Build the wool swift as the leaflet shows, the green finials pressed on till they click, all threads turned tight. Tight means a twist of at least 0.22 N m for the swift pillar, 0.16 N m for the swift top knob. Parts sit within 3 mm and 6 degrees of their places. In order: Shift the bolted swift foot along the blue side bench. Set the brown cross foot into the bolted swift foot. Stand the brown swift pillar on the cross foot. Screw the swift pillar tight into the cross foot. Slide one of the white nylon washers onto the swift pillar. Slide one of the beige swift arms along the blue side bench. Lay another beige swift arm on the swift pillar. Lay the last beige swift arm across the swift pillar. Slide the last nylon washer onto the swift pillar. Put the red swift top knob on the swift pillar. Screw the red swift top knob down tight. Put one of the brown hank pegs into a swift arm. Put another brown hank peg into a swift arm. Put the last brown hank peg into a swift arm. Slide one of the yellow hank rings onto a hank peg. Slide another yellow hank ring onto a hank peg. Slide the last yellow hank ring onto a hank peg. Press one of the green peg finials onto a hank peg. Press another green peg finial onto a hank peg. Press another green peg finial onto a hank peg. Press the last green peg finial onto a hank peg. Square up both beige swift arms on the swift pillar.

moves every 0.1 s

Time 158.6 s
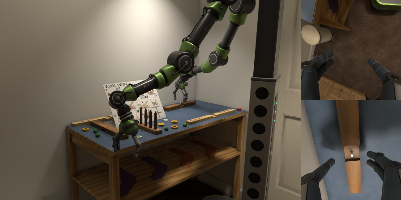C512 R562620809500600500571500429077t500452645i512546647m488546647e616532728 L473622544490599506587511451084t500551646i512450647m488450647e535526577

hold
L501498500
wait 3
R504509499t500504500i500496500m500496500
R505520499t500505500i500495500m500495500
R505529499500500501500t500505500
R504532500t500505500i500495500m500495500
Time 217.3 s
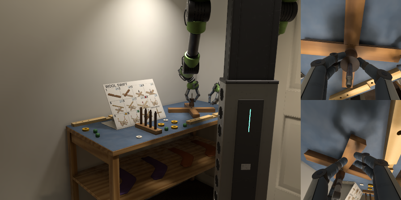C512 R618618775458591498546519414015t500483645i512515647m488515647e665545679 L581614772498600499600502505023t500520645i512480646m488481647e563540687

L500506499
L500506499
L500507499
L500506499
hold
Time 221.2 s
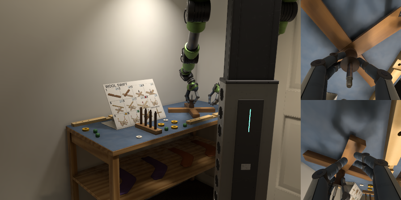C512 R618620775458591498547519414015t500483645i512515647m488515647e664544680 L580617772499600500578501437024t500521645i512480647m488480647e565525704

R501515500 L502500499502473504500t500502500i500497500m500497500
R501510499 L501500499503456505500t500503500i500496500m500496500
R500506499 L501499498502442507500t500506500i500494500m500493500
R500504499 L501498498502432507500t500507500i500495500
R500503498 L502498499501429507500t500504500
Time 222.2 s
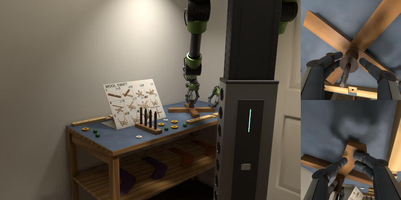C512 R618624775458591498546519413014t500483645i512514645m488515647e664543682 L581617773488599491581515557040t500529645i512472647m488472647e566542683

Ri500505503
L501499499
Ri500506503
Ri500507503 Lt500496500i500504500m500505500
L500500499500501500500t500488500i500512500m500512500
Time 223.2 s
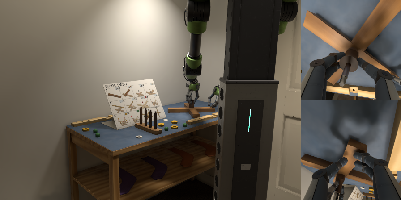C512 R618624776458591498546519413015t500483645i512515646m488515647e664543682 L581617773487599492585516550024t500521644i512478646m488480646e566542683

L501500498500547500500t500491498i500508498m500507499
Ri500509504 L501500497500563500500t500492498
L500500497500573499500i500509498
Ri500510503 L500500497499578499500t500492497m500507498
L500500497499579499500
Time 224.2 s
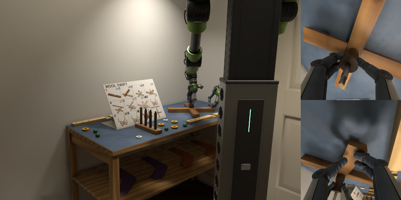C512 R618623776458591499546520413015t500483645i512515647m488515647e664543683 L580617772497599516518517403023t500521644i512480646m488481646e569531698

Ri500511503 L499500498499580501500
L499500498499580501500
L499500499499580501500
L499500499499580501500
L499500499500581502500
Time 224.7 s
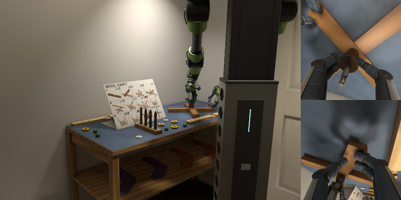C512 R618623776458591499546520413015t500483645i512516647m488515647e664543682 L579617772513599510424517437023t500521644i512480646m488481646e572532697

L499500500500581502500
L500500500501581502500
L500500501501581501500
Ri500511503 L501500501501581501500
L501500501501581501500
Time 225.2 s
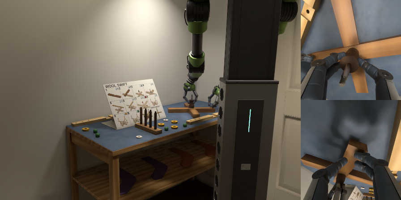C512 R618623776458591499546520413016t500483645i512516647m488515647e664543682 L580617773516599495405517527023t500521644i512480646m488481646e572539687

L501500501501580501500
L501500501502579500500
L501500501502574500500
L501500501503565500500
L501500501503546500500
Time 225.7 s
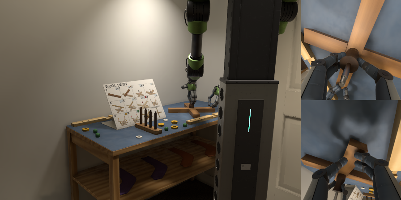C512 R618623776458591499546520413016t500483645i512516646m488515647e664543682 L580617773503599484480517597023t500521644i512480646m488481646e569544681

L500500501
hold
hold
hold
hold
L500499500500499500500t500494498i500506498m500505498
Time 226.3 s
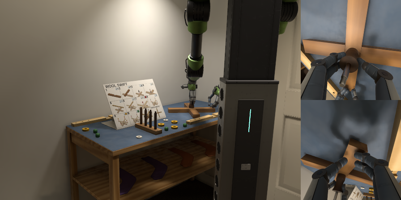C512 R618623776458591499546520413016t500483645i512516646m488515647e664543683 L580617773501599485495515599023t500521644i512480646m488481646e569544679

L500499500500496500500t500498500i500502500m500502500
L499499500500485500500t500501500i500499500m500499500
L499499499500471500500t500502500i500498500m500498500
L498499498500452500500t500503500i500497500m500497500
L499499498500437500500t500504500i500496500m500497500
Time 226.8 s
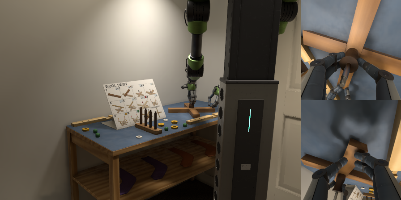C512 R618623776458591499546520413016t500483645i512516646m488515647e664543683 L580617773505599485471516594029t500523645i512478647m488478647e569544680

L498499498500427500500t500506500i500494500m500494500
L498499499501422501500t500507501
L498499499501420501500t500504501i500497500
L499499499501420502500t500501501
Ri500510504 L499499498500420501500t500499500
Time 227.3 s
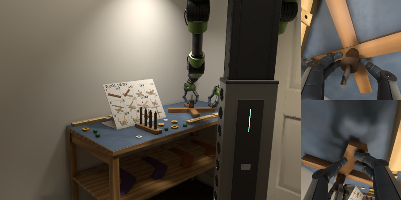C512 R618623776458591499546520413016t500483645i512516646m488515647e664543683 L580617772516599497405517525041t500530646i512472647m488472647e572540687

L499498498500420501500
L500499497499420501500
L500499497499420501500
L500499497499420501500
L500498497499420501500
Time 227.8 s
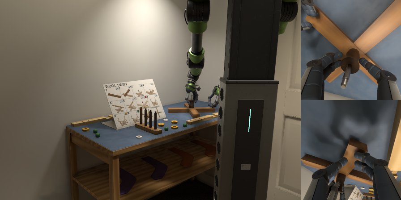C512 R618623776458591499546520413015t500483645i512516647m488515647e664543682 L580617772512599511425517436040t500529645i512472647m488472647e573532696

L501498498499420500500
L501498498499420500500
L502499498499420500500
Ri500510503 L502499498499420500500
L502499499499419499500
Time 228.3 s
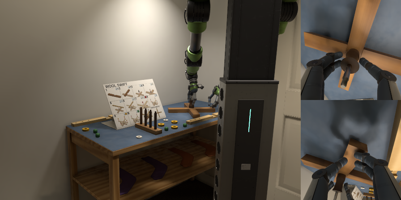C512 R618623776458591499546520413016t500483645i512516647m488515647e664543682 L580617772494599516531517406040t500529645i512472647m488472647e569530699

L502499499499419499500
L501499500500419499500
L501499500500420499500
L501499500500420499500
L501499500500421499500
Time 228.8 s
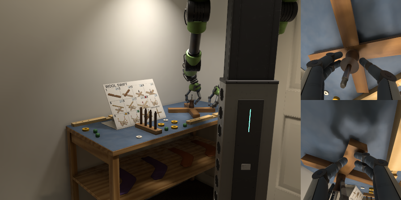C512 R618623776458591499546520413015t500483645i512516647m488515647e664543682 L580617773483599504595517473040t500529645i512472647m488472647e566537691

L501499500501426499500
Ri500511502 L501499500501435499500
L502499500501454499500
hold
Ri500511503
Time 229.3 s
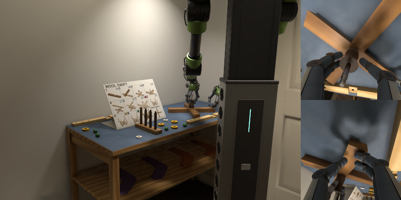C512 R618624776458591499546520413016t500483645i512516646m488515647e664543683 L580617773487599490582516555040t500529645i512472647m488472647e566542683

hold
hold
Ri500510504 L500500499
Lt500496500i500505500m500504500
L500500499500501500500t500488500i500513500m500512500
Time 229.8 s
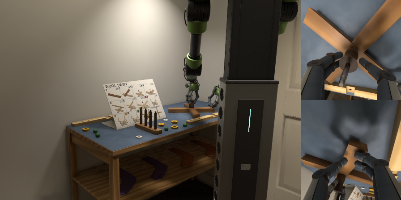C512 R618624776458591499546520413016t500483645i512516646m488515647e664543682 L581617773488599490579516559039t500529645i512473647m488473647e566543683

L500499499500503500500t500488500m500512500
L500499499500504500500t500498499i500502499m500502499
L500499499500507500500t500498498i500503498m500502498
L501500499500516500500t500493497i500506497m500505498
L501500499500529500500t500491497i500507497m500506498
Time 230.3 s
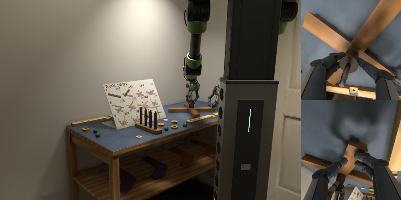C512 R618623776458591499546520413016t500483645i512516646m488515647e664543682 L581617772487599491585516550024t500521645i512479646m488480646e566542683

L501500498500548500500t500491497i500508497m500507498
L501501497500563500500i500508498m500507498
L500500497500573499500
L500500497500577499500
L500500497499579499500
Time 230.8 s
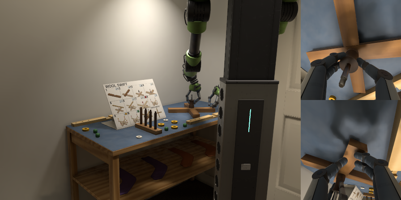C512 R618623776458591499546520413015t500483645i512516646m488515647e664543683 L580617772484599505594516469023t500521644i512480646m488480646e566538690

L499500497499580500500
L499500497499580500500
L499500498499580500500
L498500498499580500500
L498500498499580500500
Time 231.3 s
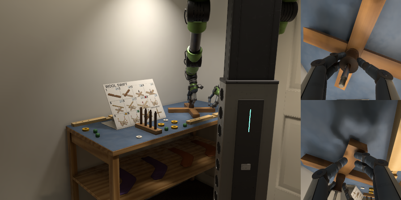C512 R618623776458591499546520413015t500483645i512516646m488515647e664543683 L580617772497599517518517403023t500521644i512481646m488481646e569531698

L498500498499580501500
L498500499499580501500
L498500499499580502500
L498500500500580502500
L499500500500580502500
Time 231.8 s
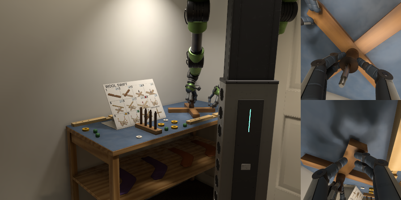C512 R618623776458591499546520413016t500483645i512516647m488515647e664543682 L580617772513599511424517437023t500521644i512481646m488481646e572532697

L499500500500581502500
L499500501500581502500
L500500501501581501500
L500500501501581501500
L501500501501580501500
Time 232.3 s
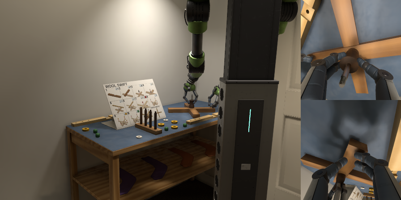C512 R618623776458591499546519413016t500483645i512516647m488515647e664543682 L580617773516599494409517537023t500521644i512481646m488481646e572539687

L501500501501580501500
L501500501502579500500
L501500501502574500500
L501500501502566500500
L501500501502546500500
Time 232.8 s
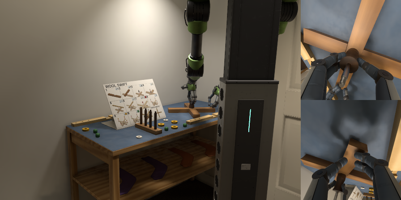C512 R618623776458591499546520413016t500483645i512516647m488515647e664543682 L580617773503599483480517597023t500521644i512481646m488481646e569544681

hold
L500500501502511499500
hold
hold
hold
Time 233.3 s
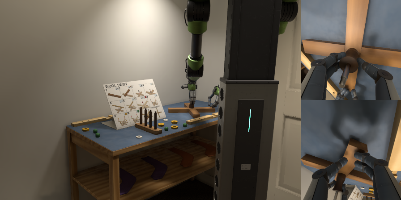C512 R618623776458591499546520413016t500483645i512516647m488515647e664543683 L580617773501599485495515599023t500520644i512480646m488480646e569544680

L500499500500499500500t500494499i500506499m500505499
L500499500500495500500t500498500i500502500m500502500
L499499499500484500500t500501500i500499500m500499500
L499499499500471500500t500502500i500498500m500498500
L499499498500453500500t500503500i500497500m500497500
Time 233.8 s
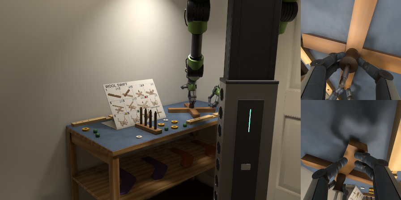C512 R618623776458591499546520413016t500483645i512516647m488515647e664543683 L580617773505599485477516596028t500523645i512478647m488478647e569544680

L499500498500438500500t500504500i500496500m500496500
L498500498500427501500t500506500i500494500m500495500
L498499499500422501500t500507501
L498498499501420501500t500503501
L499499499501420501500
